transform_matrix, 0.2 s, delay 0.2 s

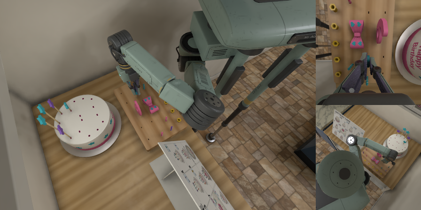R 506 87 960, -8 19 -98, 93 38 0, 5. Base. Camera 473 509 1591, -8 -46 -88, -99 16 1
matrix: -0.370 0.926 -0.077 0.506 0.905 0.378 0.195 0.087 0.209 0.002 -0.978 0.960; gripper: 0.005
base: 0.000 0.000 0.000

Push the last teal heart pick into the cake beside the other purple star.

matrix: -0.370 0.926 -0.078 0.513 0.905 0.378 0.194 0.086 0.210 0.001 -0.978 1.015; gripper: 0.000
